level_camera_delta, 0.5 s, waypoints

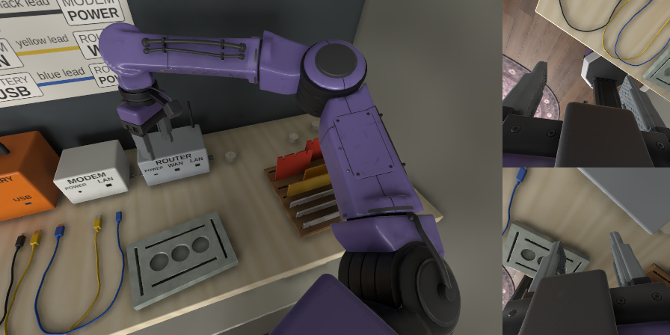R -218 366 427, -4 100 1, 38 0 92, 58. L -529 223 63, 0 100 0, 74 0 67, 94. Base. Head -42 46. Camera 557, 0 72 70, 100 0 0

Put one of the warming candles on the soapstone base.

R632556652503498508500 L500500500 B500500500
